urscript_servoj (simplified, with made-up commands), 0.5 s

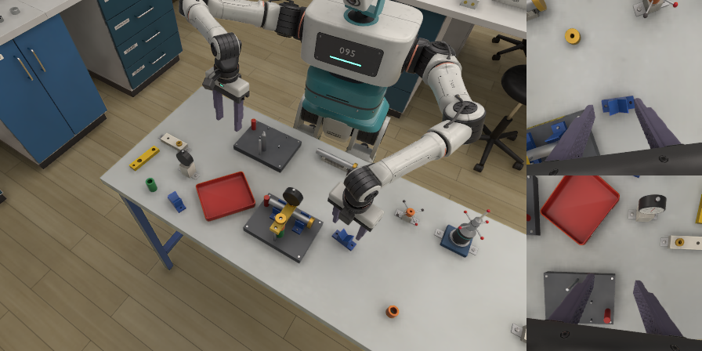R joints 115 57 -100 113 -77 94 -114, 423 -263 159, 7 -1 -100, -20 -98 0, 67. L joints 102 23 -109 60 -71 91 -161, 557 197 78, -14 4 -99, 27 96 0, 67. Torso joints 334. Base. Camera 1066 189 959, -51 -26 -82, -46 89 0
right: servoj([2.0142, 1.0020, -1.7518, 1.9644, -1.3432, 1.6321, -1.9909])
right: rq_move(122)
left: servoj([1.7760, 0.3944, -1.8956, 1.0520, -1.2306, 1.5962, -2.8069])
left: rq_move(121)
set_torso([0.334])
set_base([0.000, 0.000, 0.0000])

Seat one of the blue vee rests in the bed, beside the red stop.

right: servoj([1.9487, 0.8111, -1.7892, 1.5267, -1.4537, 1.5528, -2.1396])
left: servoj([1.7622, 0.3999, -1.8994, 1.0620, -1.2426, 1.5754, -2.8006])
set_base([0.000, 0.000, -0.0002])
